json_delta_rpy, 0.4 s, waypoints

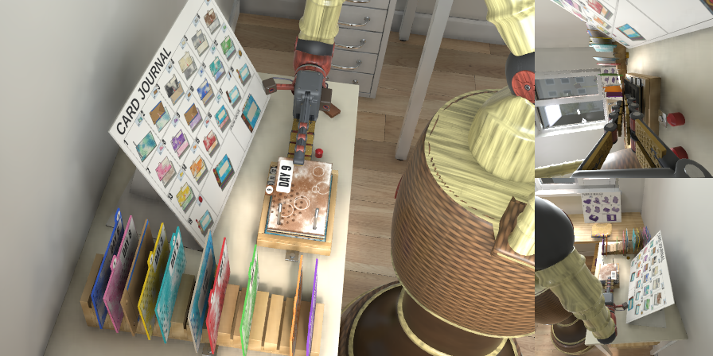R 386 102 863, -30 94 -16, 4 -15 -99, 2. Camera 99 953 1876, 24 -59 -77, -90 -43 5

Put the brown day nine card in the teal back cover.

{"arm": {"position": {"x": 0.2, "y": 0.0, "z": 0.3}, "rotation": {"roll": 0.0, "pitch": 0.1, "yaw": -0.3}, "grip": 0.10}}
